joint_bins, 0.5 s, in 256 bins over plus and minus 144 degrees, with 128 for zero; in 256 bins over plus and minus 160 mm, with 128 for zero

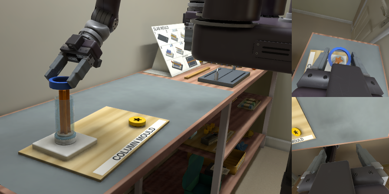R joints 23 12 29 127 0 12 -23, 296 -288 245, 0 0 -100, 0 -100 0, 94. L joints -18 47 29 86 118 -58 -21, 443 241 201, 2 78 -62, 100 -3 0, 67. Torso joints 932. Base. Camera -110 803 410, 46 -83 -31, -87 -49 5

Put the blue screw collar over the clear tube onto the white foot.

128 128 128 128 128 128 128 255 131 129 129 128 127 137 128 156 128 128 128 128
